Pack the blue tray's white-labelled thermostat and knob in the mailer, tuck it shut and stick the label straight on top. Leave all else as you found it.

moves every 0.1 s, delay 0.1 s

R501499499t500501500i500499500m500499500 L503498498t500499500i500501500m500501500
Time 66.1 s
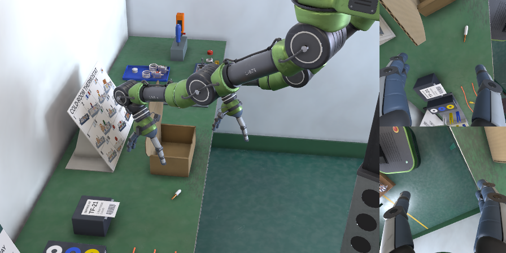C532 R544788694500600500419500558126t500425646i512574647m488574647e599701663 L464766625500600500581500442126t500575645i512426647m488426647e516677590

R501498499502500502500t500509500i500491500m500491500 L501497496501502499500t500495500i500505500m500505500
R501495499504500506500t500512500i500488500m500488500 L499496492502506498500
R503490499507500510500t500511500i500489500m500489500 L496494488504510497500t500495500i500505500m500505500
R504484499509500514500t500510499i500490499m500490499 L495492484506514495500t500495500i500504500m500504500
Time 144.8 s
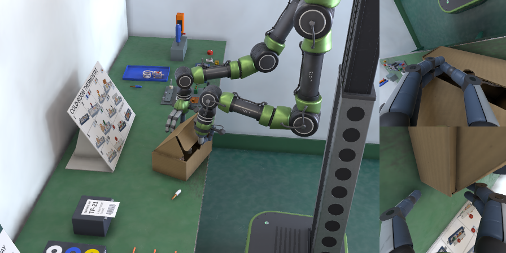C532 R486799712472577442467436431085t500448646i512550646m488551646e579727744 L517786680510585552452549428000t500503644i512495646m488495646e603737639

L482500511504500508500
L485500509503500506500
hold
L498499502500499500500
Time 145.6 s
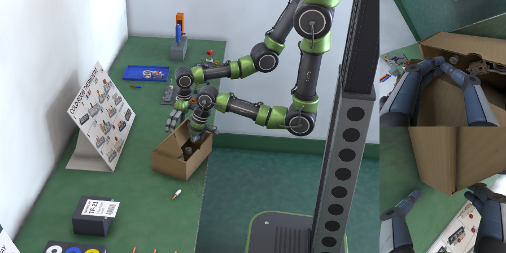C532 R486799712472576442467436431085t500448646i512550647m488551646e580727744 L511786683504584554449548429000t500503644i512495646m488495646e601737640

L517499491496500493500
Ri500501500 L513499494
L508499496
hold
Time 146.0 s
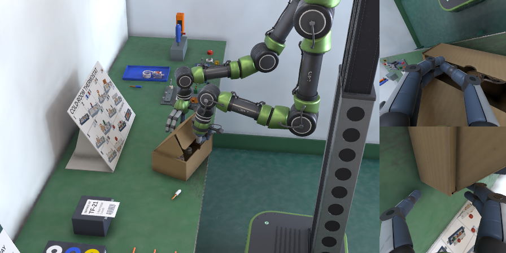C532 R486799712472576442467436431085t500448646i512550647m488551646e580727744 L517785680510585551452549427000t500503644i512495646m488495646e602737640

Ri500500499
hold
hold
R500493501
R501487500
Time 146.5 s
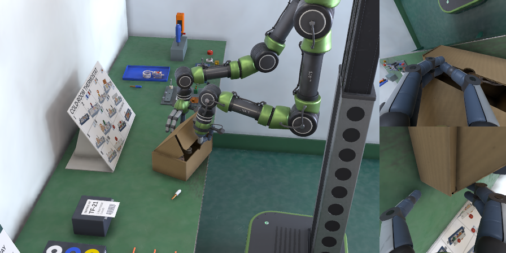C532 R486799712472576442467436431085t500448646i512550646m488551646e580727744 L518785680511585551453549427000t500503644i512495646m488495646e603737640

R506481498i500501500
R513478494
R519475491
R521473489i500500501
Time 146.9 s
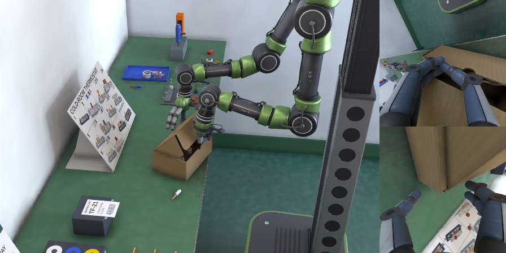C532 R487795712472577442467436431086t500448646i512551646m488551646e582728744 L518785680511585551453549427000t500503644i512495646m488495646e603737640

R523473489 L501497501499500499500
R523474489 L500494501499500498500
R521478490i500499500 L500491501
R519483490 L499489501
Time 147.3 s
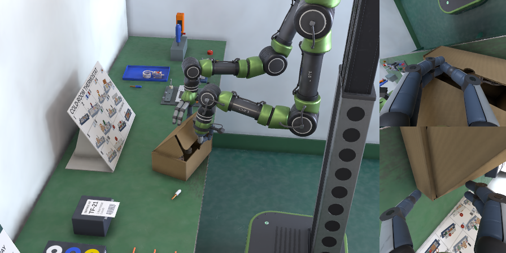C532 R494786708472577442467436431086t500448646i512551647m488551646e589731743 L518785680512586550453549427000t500503644i512495646m488495646e602737640

R516491491 L499489501501500501500
R514497493i500498500 L498490502502500503500
R511502495 L499494502503500505500t500498500
R509505495 L499498501503500506500
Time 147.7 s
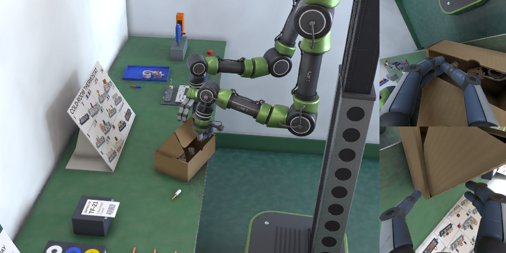C532 R499781705472576442466435431086t500448646i512551647m488551646e594733743 L517782680512585551453550427000t500504644i512495646m488496646e601737640

R509507496i500498500 L500501500503499506500
R509507495 L501502500503499506500
R509508495i500496500 L503503499
R510508495i500495501 L506504498502500503500
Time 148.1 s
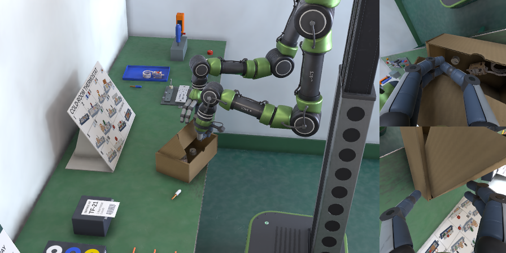C532 R502783704472576442466435432087t500448646i512553646m488551646e596733744 L517782680506584553450549428000t500503645i512495646m488495646e605736639

R511508495i500495501 L508504496
R513508494i500495501 L510503495
R511506495i500495501 L509502496500500501500
Ri500495500 L505500498
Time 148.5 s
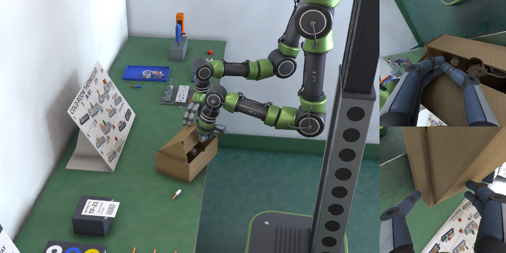C532 R505785702472576442466435432086t500448646i512552646m488551646e599734744 L519783679504584555449549429000t500503645i512495646m488495646e609736638

Ri500494500 L502499500
hold
hold
Ri500494501
hold
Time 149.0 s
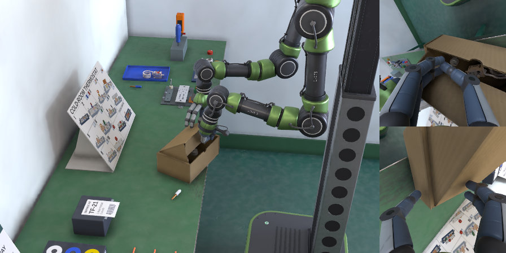C532 R506786702472576442467435432086t500448646i512551646m488551646e600734744 L520784679504584555449548429000t500503645i512495646m488495646e610736638

hold
hold
Ri500493501
hold
hold
Ri500493500
hold
Lt500499500m500501500
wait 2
Lt500500499i500501500
hold
Ri500493500
Lt500498499i500502499
Lm500501499
R501502501i500492501
R499502502 L500501501
R498503503 L500502501
R496503503 L500503500
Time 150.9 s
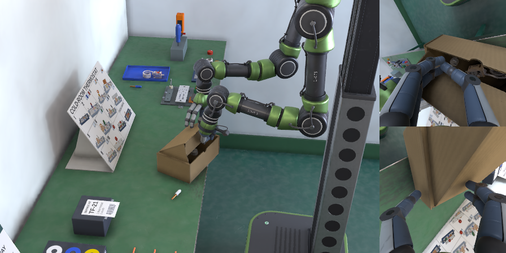C532 R506786702472576441467435432086t500448646i512551647m488551646e600734744 L520784679503584555449548429000t500504644i512496646m488495646e610736638

R496504503 L500504500
R497504502
R498505502 L501503500
R499506502
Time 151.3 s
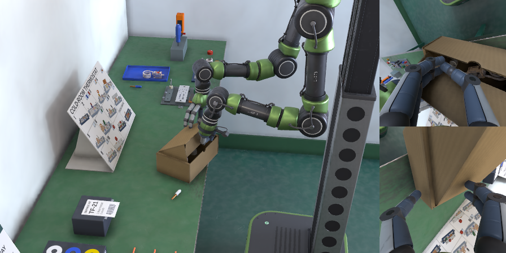C532 R505786702472576441467435432085t500448646i512550647m488551646e598734744 L520785679503584555448548429000t500504644i512495646m488495646e610736638

R498506502i500494500
R498507502
R498507502
R499507502 L500498501
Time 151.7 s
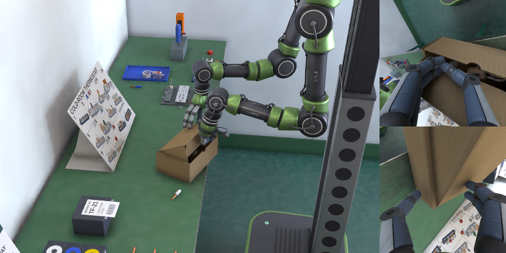C532 R504788703472576441467435432086t500448646i512551647m488551646e598734744 L520785679503584555448548429000t500504644i512495646m488495646e610736638

R500506501
Ri500491500
hold
Ri500489501
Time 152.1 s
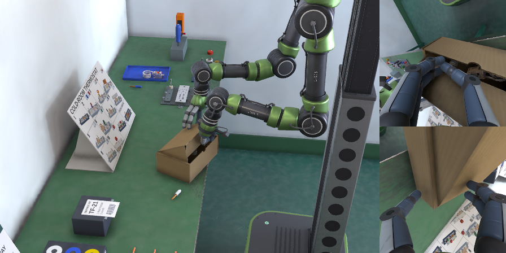C532 R503789703472576441467434432087t500448646i512553646m488551646e597734744 L520785679503584555449548429000t500504644i512495646m488495646e610736638

hold
Ri500488501
L501499500
Ri500487501 L502500499
R501504500 L504500498
R502504500i500487501 L506501497
R502505500i500487501 L507500497
R503505500 L507500496
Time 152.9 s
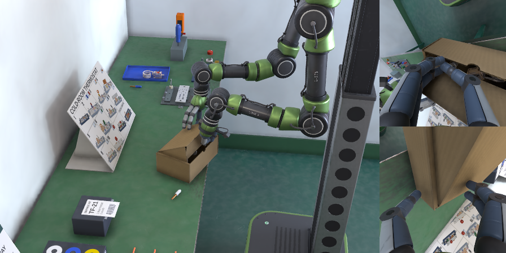C532 R503789703472576441467435432086t500448646i512552646m488551646e597734744 L521786678503584555449548429000t500504644i512495646m488495646e611736637

R504505500 L507499496
R504505500i500488501 L506499497
R504506500 L506499497
hold
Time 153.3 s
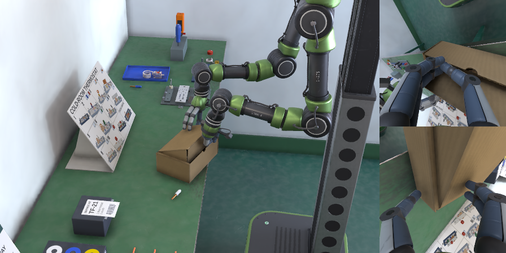C532 R504790703472576441467435432086t500448646i512551647m488551646e598734744 L523786677503584555449548429000t500504644i512495646m488495646e614735637

R503504500
hold
hold
R502502500i500488500 L505500498500503500500
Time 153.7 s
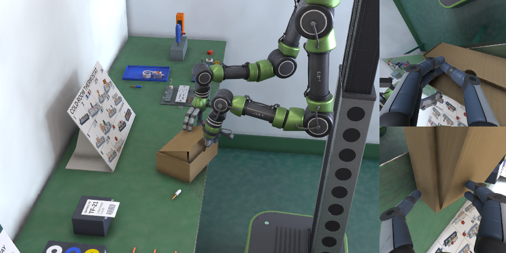C532 R504791703472576441467435432085t500448646i512551647m488551646e598734744 L524786676503584555449548429000t500504644i512495646m488495646e615735637

L510501497500505500500
R504503499 L515503497500505500500
R505506499 L517505500
R505508498i500493500 L517510504
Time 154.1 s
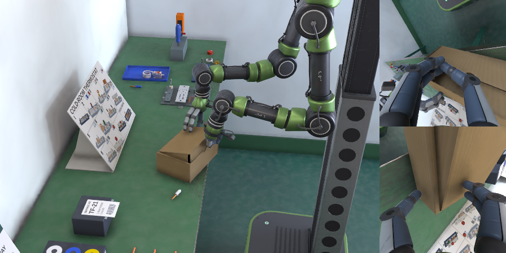C532 R505791702472576442467435432083t500448646i512546647m488551646e598734744 L527786675506584554445548432000t500504644i512495646m488495646e617735636

R505509498i500495500 L515513507
R504511498i500496500 L514517510
R504512499i500498500 L511518511
R503511499i500499500 L509517511
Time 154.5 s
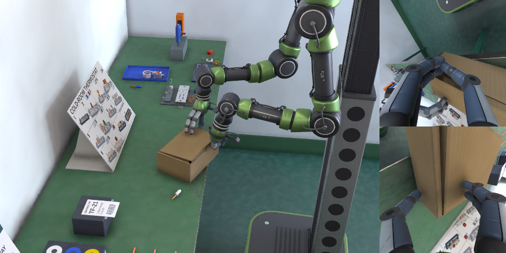C532 R506794702472576442467435431083t500448646i512545647m488551646e599734744 L532791678506584554445548432000t500504644i512495646m488495646e620734634

R502508499i500499500 L507515510
R502499499i500499500 L504511509
R502489501i500499501 L501509508
R504476505i500499501 L496505508500499500500
